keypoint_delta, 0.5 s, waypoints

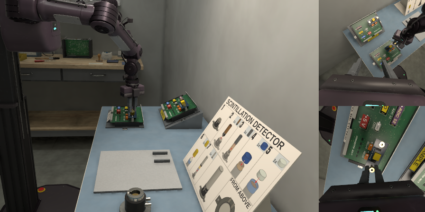R -117 432 1222, 0 100 0, 82 0 57, 15. L -164 181 1481, 42 87 -27, -55 0 -84, 60. Base. Camera 1321, 1 32 95, 100 -4 0

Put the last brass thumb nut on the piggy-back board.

R500499500518501503484501497 L500500501 B500500500
